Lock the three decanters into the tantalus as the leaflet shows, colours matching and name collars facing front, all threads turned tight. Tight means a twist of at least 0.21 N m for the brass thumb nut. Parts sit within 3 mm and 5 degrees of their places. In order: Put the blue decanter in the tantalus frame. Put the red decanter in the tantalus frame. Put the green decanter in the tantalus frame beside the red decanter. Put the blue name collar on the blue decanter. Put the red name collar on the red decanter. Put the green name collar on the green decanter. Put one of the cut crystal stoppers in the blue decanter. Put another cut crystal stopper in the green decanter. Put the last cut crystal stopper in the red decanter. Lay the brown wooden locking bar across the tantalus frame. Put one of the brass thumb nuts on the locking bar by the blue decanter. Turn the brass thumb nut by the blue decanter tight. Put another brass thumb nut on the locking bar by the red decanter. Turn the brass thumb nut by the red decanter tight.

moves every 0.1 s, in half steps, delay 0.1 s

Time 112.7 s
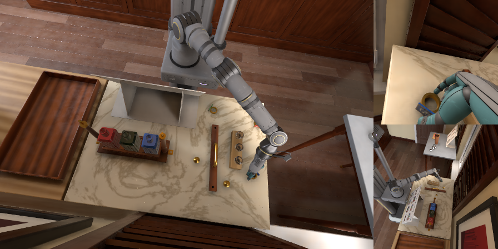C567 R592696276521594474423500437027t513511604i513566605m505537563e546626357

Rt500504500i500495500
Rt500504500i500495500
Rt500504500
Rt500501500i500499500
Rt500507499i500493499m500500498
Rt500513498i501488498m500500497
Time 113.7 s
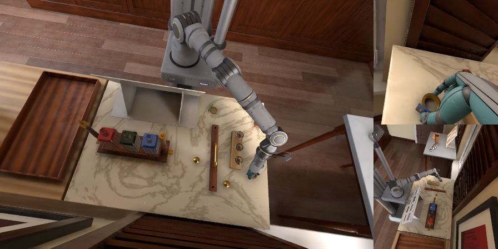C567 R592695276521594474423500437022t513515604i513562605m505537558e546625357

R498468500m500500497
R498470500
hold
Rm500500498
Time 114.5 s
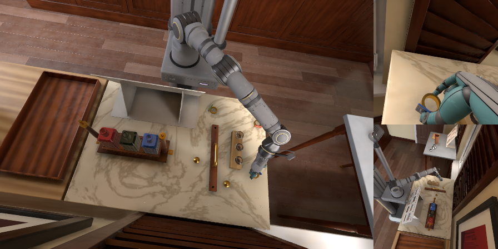C567 R592689276522594474423500436022t513515604i513562605m505537553e545621357

R498404500500492498500
R494374500500488500500
R488352501500484500500
R474342499500482500500
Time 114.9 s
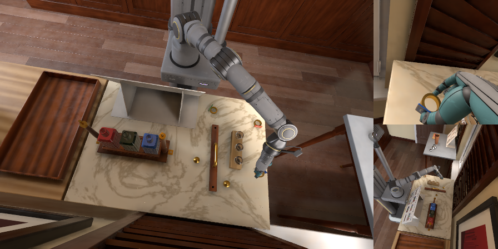C567 R591671276524594475427500431022t513515604i513562605m505538553e540609356

R448348499500480500500
R420360496500480500500
R388388494500478500500
R361416494502478500500
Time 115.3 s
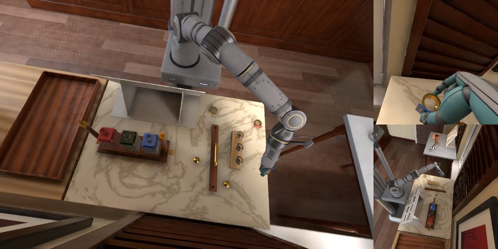C567 R582652275526594477434500425022t513515604i513562605m505538553e527591359

R343444493502476500500
R335464493502476502500
R329478493502476502500
R329488493502474500500t502515497
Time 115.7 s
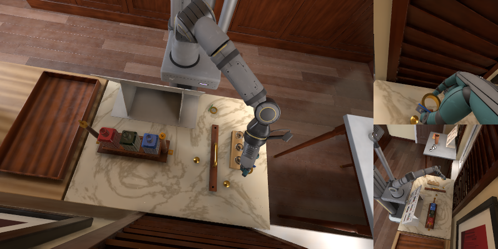C567 R554644274529594482446500416022t513515604i513562605m505538553e509580365

R327494493500474500500
R327498493500474500500
R329498495500474500500
R329498495500474500500
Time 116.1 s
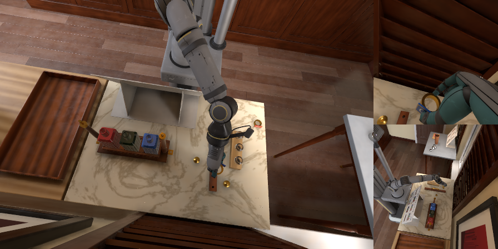C567 R528644274531594486458501409022t513515604i513562605m505538553e493576372

R330498497500476500500
R328498499500476500500
R328496503500476500500
R328496507500476500500
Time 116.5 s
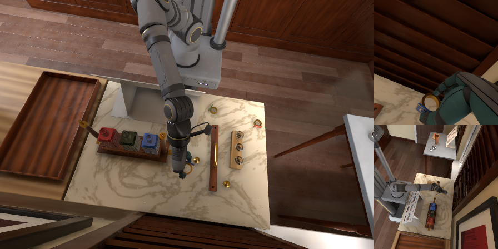C567 R505644274532594490469501405022t513515604i513562605m505538553e476581377

R331496521500476500500
R342498539500478500500e411560553
R378504577500480500500e422540580
R424510612500480500500e434526608
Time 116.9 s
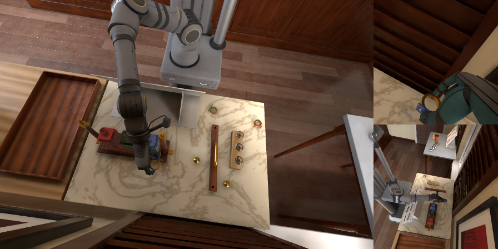C567 R480644279533594494480501402022t513515604i513562605m505538553e461591385

R467514632500482500500
R495516630500486500500e462510618
R505522600502490500500e471516590
R509526564
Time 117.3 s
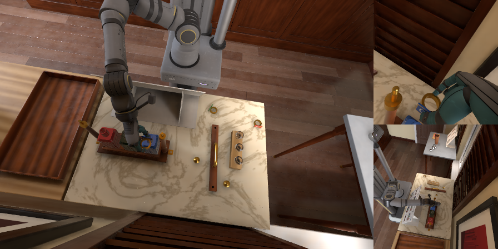C567 R477646300534594496488500401022t513515604i513562605m505538553e454593404

R506522532502496500500
R505514514
hold
hold
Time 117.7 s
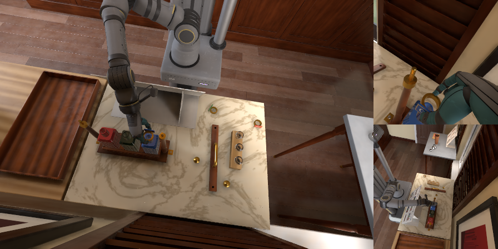C567 R477649302534594497490501401022t513515604i513562605m505538553e452594407

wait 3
R500500498
hold
hold
R500502498
R500504500500498500500
R500506500
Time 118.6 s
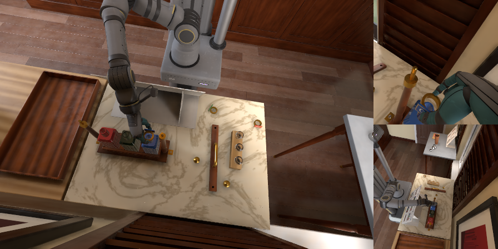C567 R477649302534594497490501401022t513515604i513562605m505538553e452594407

R500508500500498502500
R500510500
R500512500
R500514500
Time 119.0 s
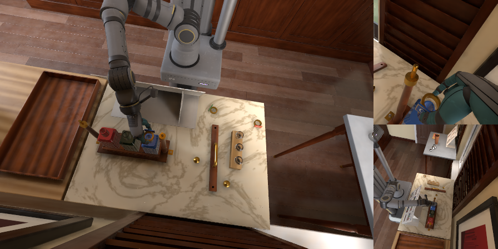C567 R477650302533594498491501400022t513515604i513562605m505538553e452595407

R500514500
R500514500
R500514500
R500514498
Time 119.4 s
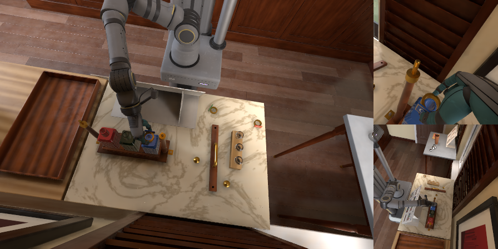C567 R477653302533594498491501400022t513515604i513562605m505538553e452595406

R500516498
R500516498
R500516500
R500514500
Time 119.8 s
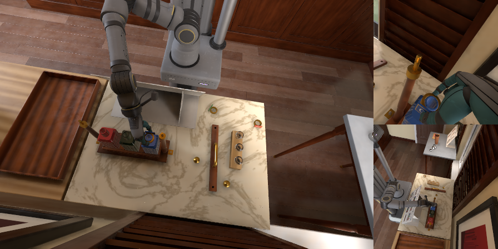C567 R477655302533594498491501400022t513515604i513562605m505538553e451596406

R500514500
R500514500
R500514500
R500516500
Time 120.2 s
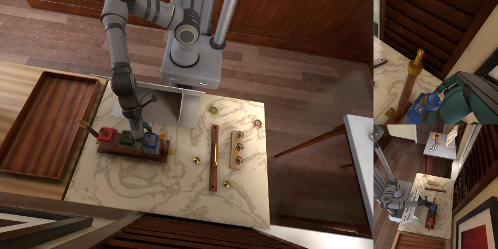C567 R477658302533594498491501400022t513515604i513562605m505538553e451597405

R500516500
R500512500
hold
hold
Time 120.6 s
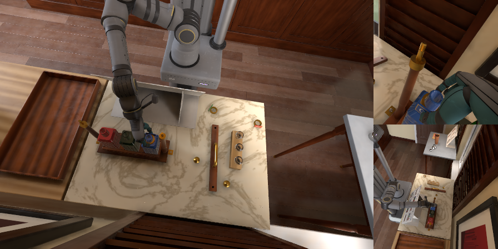C567 R477660303533594498491501400022t513515604i513562605m505538553e451597405

hold
Rt501511498i501488497
Rt500504500i500496500
Rt500499500i500501500
Rt500499500
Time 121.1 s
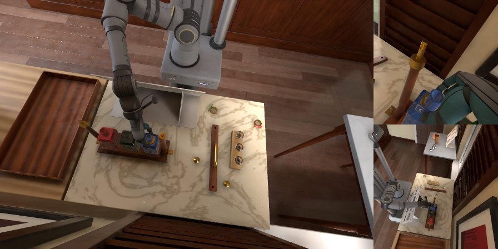C567 R477660303533594498491501400024t513514604i513563605m505538553e451597405

Rt500499500i500502500
Rt500498500i500502500
Rt500495500i500506500m500500501
Rt500495500i500506500m500499505
Rm500498506
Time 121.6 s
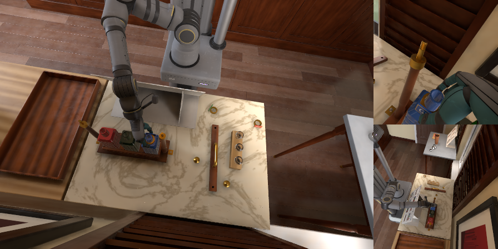C567 R477660303533594498491501400031t513509605i513569605m505537554e451597405

Rm500499506
Rm500500505
Rm500501505
Rm500501505
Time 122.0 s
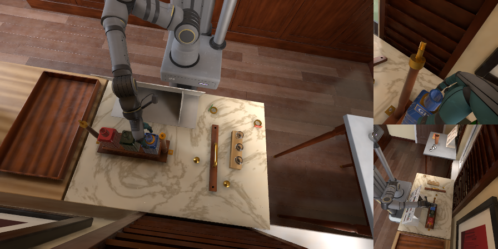C567 R477660303533594498491501400033t513508604i513570605m505536560e451597405

R502502498t499500500
Rm500501504
hold
hold
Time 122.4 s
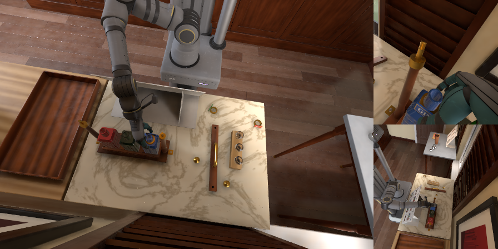C567 R477660302533594498491501400034t513507604i513570605m505537564e451597405

R498486500t500495500i499506500
R494470500t500492500i499509500m499500500
R492452500i500508500
R492440500m500499499
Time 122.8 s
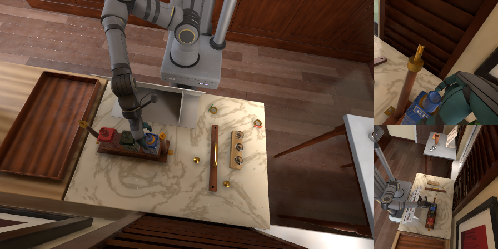C567 R476655303533594498491501400045t512501605i513579606m505537565e451597406

R506420498500498498500m500499498
R526400493e516468501
R561388489500496496500e526456491
R595388485500496496500e535444480
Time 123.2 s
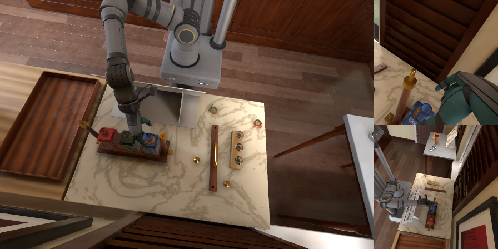C567 R481640302534594498492501400046t513499604i513580605m505536563e453593407

R625400483500496496500e543444472
R645414482500494494500e546444463
R657430485500494494500
R664442489498494492500
